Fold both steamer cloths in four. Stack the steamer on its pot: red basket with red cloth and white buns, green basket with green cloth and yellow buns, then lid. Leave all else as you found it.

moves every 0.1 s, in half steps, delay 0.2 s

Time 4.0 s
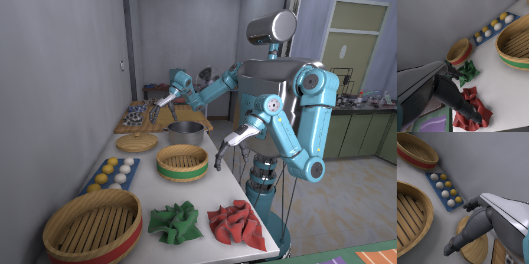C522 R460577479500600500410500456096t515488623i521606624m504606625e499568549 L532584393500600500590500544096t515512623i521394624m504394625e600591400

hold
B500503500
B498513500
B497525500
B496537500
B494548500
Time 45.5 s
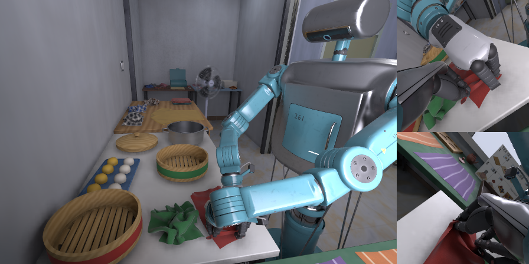C522 R536621356500600497520497402000t515537625i522549625m504551626e543569450 L517621355499600503520503402000t514459624i522454624m503450626e585557343

L500500500
hold
hold
hold
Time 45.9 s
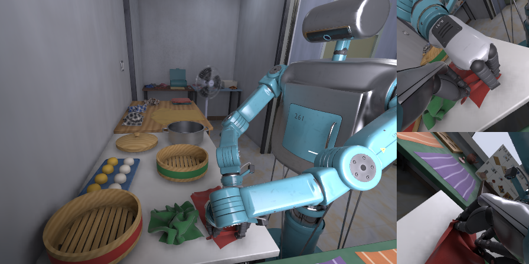C522 R536621356500600497520497402000t515537625i522549625m504551626e543569450 L517621355499600503520503402000t514459624i522454624m503450626e585557343

hold
L499498497t504473487i497515492
L499496497t502488494i499502498m501498498
L501494498t501513500i500481502m501483500
L501494498t501529500i500470501m501473500
L501494498t502528502i501469501
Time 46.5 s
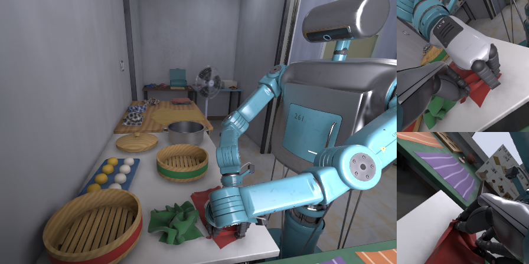C522 R536621356500600497520497402000t515537625i522549625m504551626e543569450 L517621355499600503520503402000t514458624i522451625m504447625e585557343

L501494498t500522500i499482500m500486500
L501496498i499490499m500491499
L501496498
L501494498m500496500
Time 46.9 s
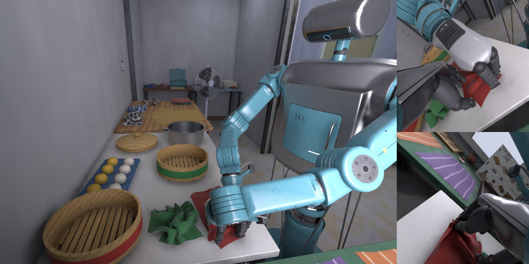C522 R536621356500600497520497402000t515538625i522549625m504548625e543569450 L517619354499600503520503402050t515487625i522421626m504422626e586557342

L503494499
L501494498
L501496498
L501494498
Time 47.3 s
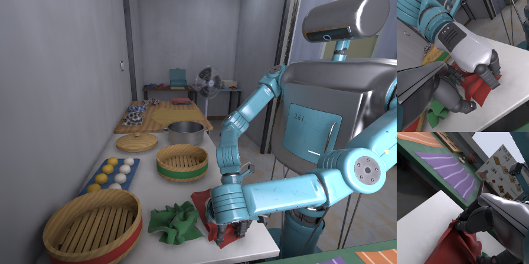C522 R536621356500600497520497402000t515538625i522549625m504548625e543569450 L517618354499600503520503402058t515490624i521417625m504417625e586558341

L501494498
L500494500
L500494500
L500494500
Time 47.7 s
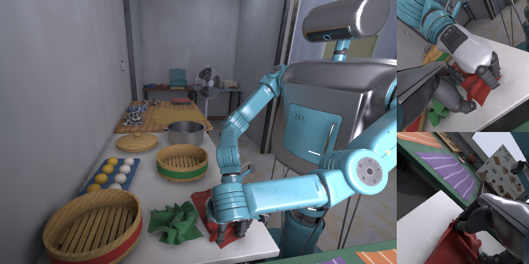C522 R536621356500600497520497402000t515538625i522549625m504548625e543569450 L517617354499600503520503402058t515490624i521417625m504417625e587558341

L501496498
hold
L500498500
hold
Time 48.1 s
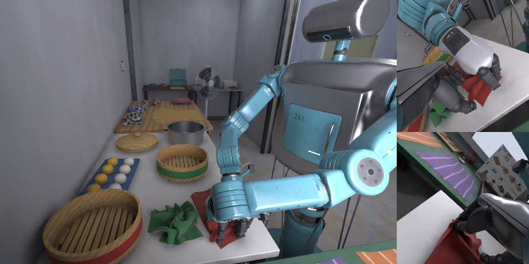C522 R536621356500600497520497402000t515538625i522549625m504548625e543569450 L517616353499600503520503402058t515490624i521417625m504417625e587558340

hold
hold
L502504501500498500500
L503508503500496500500
L505516504500492500500
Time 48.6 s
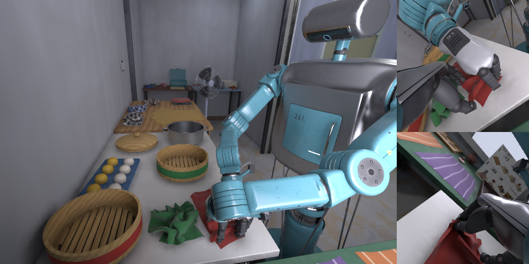C522 R536621356500600497520497402000t515538625i522549625m504548625e543569450 L517616354499600503520503402058t515490624i521417625m504417625e587558340

L504522506498488499500
L506526507498486499500
L506524507498486499500
L504518506500488500500
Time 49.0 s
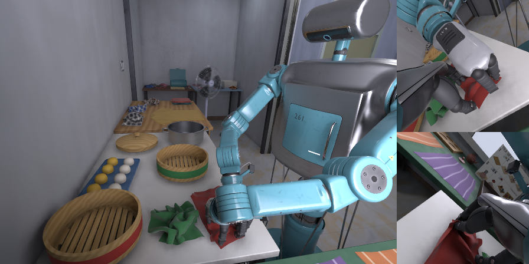C522 R536621356500600497520497402000t515538625i522549625m504548625e543569450 L518619355500600503527503404058t515490624i521417625m504417625e590561340

L503512503500492500500
hold
hold
L500502500
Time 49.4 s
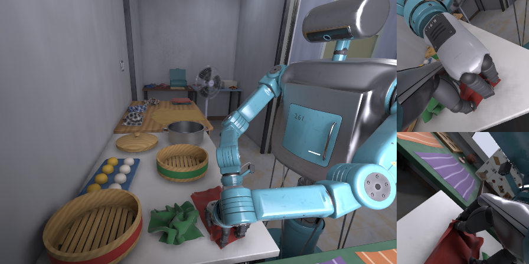C522 R536621356500600497520497402000t515538625i522549625m504548625e543569450 L519623356499600502533502406058t515490624i521417625m504417625e593566340

Lt500496500i500503500m500503500
L499502497500502500500t500494500i500505500m500505500
L501502494500504500500i500505500m500505500
L499502493500504500500t500495500i500505500m500505500
L498502495500504500500t500496500i500505500m500505500
L496502494500506500500t500496500i500505500m500505500
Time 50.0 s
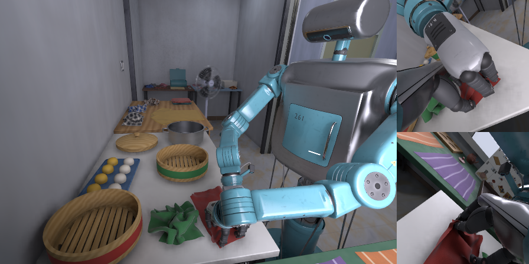C522 R536621356500600497520497402000t515538625i522549625m504548625e543569450 L519623355499600502532502405050t515486624i521421625m504421625e593565340

Li500505500m500505500
L497502497500504500500t499497500i500504500m500505500
L497502497500506500500t499496500i500504500m500505500
L497502497i500504500m500505500
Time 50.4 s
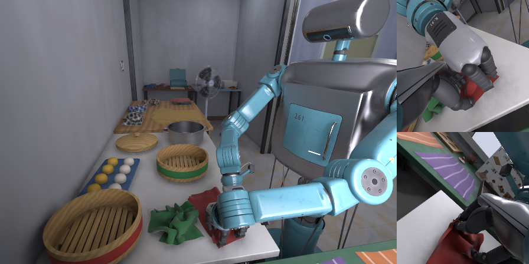C522 R536621356500600497520497402000t515538625i522549625m504548625e543569450 L519623354500600502529502404040t516481624i521427625m504426625e591563340

L496502498500504500500t499496500i500504500m500505500
L496502498500504500500t499496500i500504500m500505500
L496502498500506500500t499496500i500504500m500505500
L498502499500506500500t499496500i500504500m500505500
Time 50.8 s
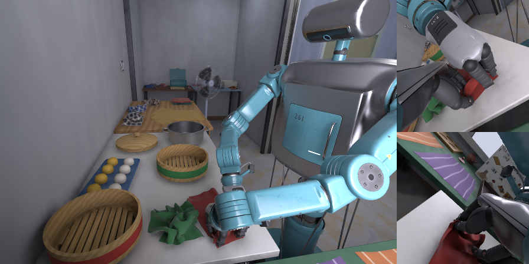C522 R536621356500600497520497402000t515538625i522549625m504548625e543569450 L518623353500600502526502404031t516478624i521432625m504432625e588561341

L497502501500506500500t499496500i500505500m500505500
L495502502500506500500t499496500i500505500m500505500
L494502504t499496500i500505500m500505500
L495502507502504501500t499495500i500505500m500505500
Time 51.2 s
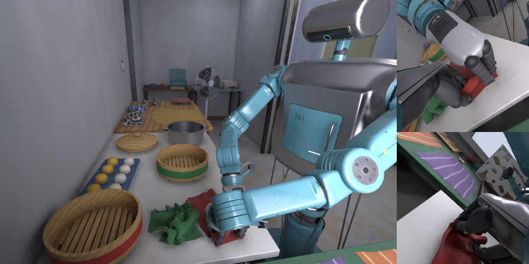C522 R536621356500600497520497402000t515538625i522549625m504548625e543569450 L518623353500600502523502403021t516473624i521436625m504438625e586558343

L497502507t499495500i500505500m500504500
L497502512t500495500i500505500m500504500
L497502512t500495500i500505500m500504500
L499502508t500495500i500505500m500504500
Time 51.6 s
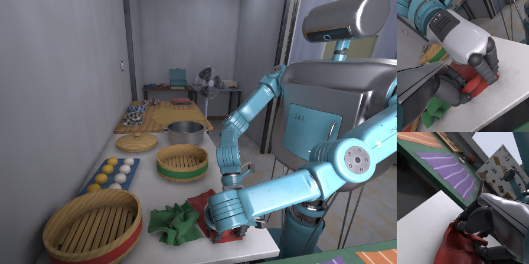C522 R536621356500600497520497402000t515538625i522549625m504548625e543569450 L517623354500600503520503402010t515469624i521443625m504444625e582554345

Lt500494500i500505500m500504501
Lt500493500i500506499m500505500
L500502500t500492499i500506498m500505499
Lt500490497i500506498m500503498
